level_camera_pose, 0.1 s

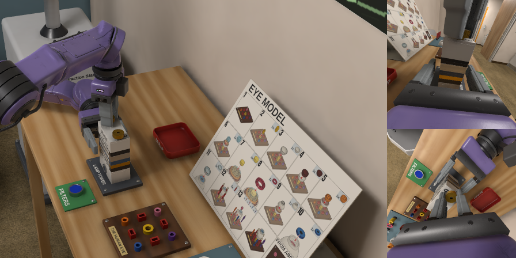R -155 839 1139, 1 100 0, 24 0 97, 26. L -154 920 1136, 43 7 -90, -90 0 -43, 74. Camera 998, 4 60 80, 100 -6 0
R461710535501600500524500597026 L462730534543507410410500457074

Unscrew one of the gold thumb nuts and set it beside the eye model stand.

R461710535500600500455500589014 L461730534
